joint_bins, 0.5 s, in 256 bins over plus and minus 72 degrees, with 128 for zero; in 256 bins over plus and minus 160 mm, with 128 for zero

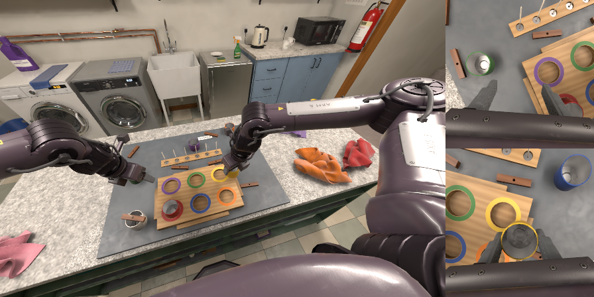R joints 105 47 -111 118 -66 -7 -40, 465 -152 95, 24 9 -97, 34 -94 0, 55. L joints 115 54 -119 117 -59 -1 -57, 495 189 124, 29 -16 -94, -47 -88 1, 76. Torso joints 748. Base. Camera 133 -20 599, 65 -18 -73, -26 -96 0

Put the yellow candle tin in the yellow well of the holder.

122 110 129 114 131 127 131 105 118 115 123 91 131 135 132 176 129 128 128 128
